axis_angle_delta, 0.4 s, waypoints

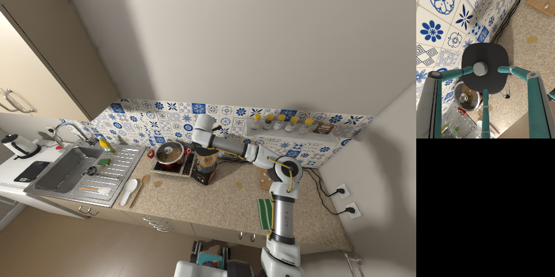R 636 113 1359, 41 4 -91, -91 -6 -41, 69, tips 0 -41 200, 35 20 199, -35 21 199. Base. Camera 56 10 2033, 67 11 -73, 16 -99 0

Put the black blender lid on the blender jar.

position: -4.8 -0.7 1.6; rotation: 0.08 -0.96 0.26 16.6; gripper: 6.9; thumb: 0.0 0.1 0.0; index: 0.0 0.0 0.0; middle: -0.1 0.0 0.0
base: 0.0 0.0 0.0
